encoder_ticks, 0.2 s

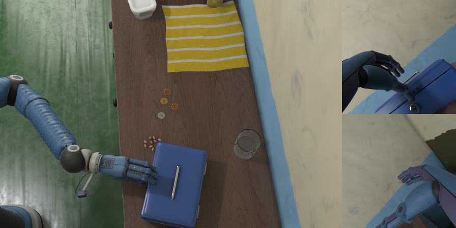R joints 52 43 -6 139 32 -83 125, 638 -274 443, 73 69 -3, 69 -73 -4, 116, tips 15 -27 139, 23 111 142, 6 111 142, -11 111 137. L joints 40 31 -42 121 -16 -46 55, 779 53 91, 81 -25 -53, -51 15 -85, 55, tips 14 -7 144, 23 -77 142, 6 -77 142, -10 -78 137. Torso joints 267. Camera 762 -330 1484, 8 40 -91, 99 -10 4
2644,2541,1981,3628,2407,1104,3465,116,15,-27,139,23,111,142,6,111,142,-11,111,137,2508,2402,1568,3421,1862,1526,2679,55,14,-7,144,23,-77,142,6,-77,142,-10,-78,137,267

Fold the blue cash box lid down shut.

2646,2541,1981,3628,2407,1103,3465,116,15,-27,139,23,111,142,6,111,142,-11,111,137,2501,2413,1567,3441,1860,1516,2684,56,15,-6,144,23,-77,142,6,-77,142,-10,-78,137,266
